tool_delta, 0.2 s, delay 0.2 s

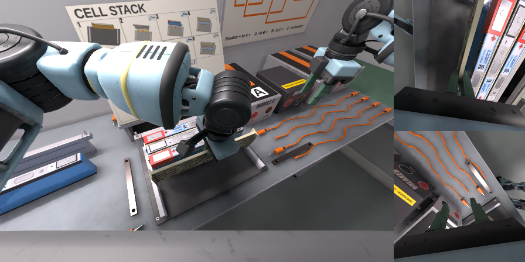R 362 272 380, 0 100 1, -7 1 -100, 50. L 35 346 213, -7 99 15, -41 -17 90, 7. Base. Head 0 50. Camera 459, 0 77 64, 100 0 0

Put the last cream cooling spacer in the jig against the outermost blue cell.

R500500500 L499505520500500499493 B500500500
